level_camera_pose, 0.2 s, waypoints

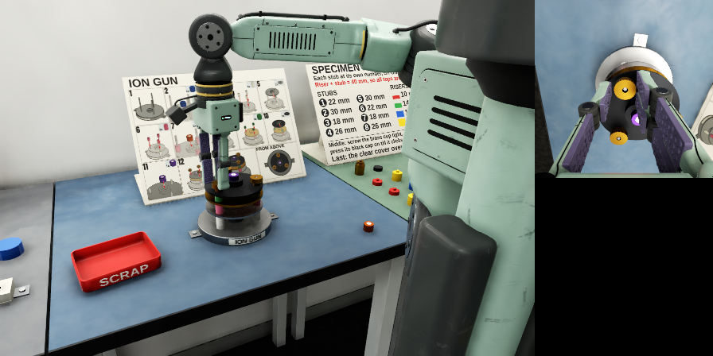R -88 288 663, 0 100 0, -53 0 85, 28. Base. Camera 418, 0 40 92, 100 -1 0
R478572416500600500447500585028 B500500500

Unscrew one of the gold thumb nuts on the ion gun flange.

R478572416500600500451500587018
